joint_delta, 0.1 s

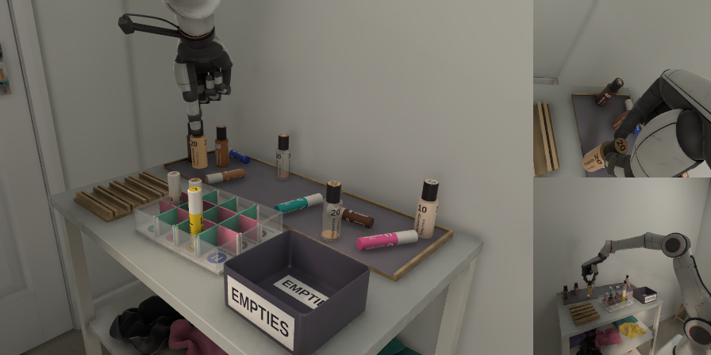R joints -13 19 82 10 55 -57, 700 234 961, 3 0 -100, 72 69 2, 8, tips 21 45 176, 22 85 178, 9 64 89, -14 60 80, -31 59 72. Torso joints 348. Base. Camera 115 -455 1200, 71 60 -38, 65 -76 1

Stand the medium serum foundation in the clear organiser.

R555475522540589322492t501512497i502489496m500500500r500500500l501500500 B500500500
